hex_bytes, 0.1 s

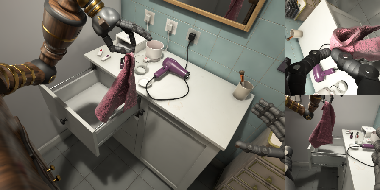R 335 379 278, -78 -1 62, 62 -14 78, 126, tips 0 -75 145, 23 74 147, 0 74 147, -23 74 147. L -16 331 527, 67 73 -17, -74 63 -22, 0, tips 0 6 144, 23 -78 145, 0 -10 147, -23 -78 145. Camera 1503, 7 72 69, 100 -9 0

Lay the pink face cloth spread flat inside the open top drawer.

80080080080080080000080080080080080080080080080080080080071387177A7AE77E82EFFF800800800800800800800800800800800800
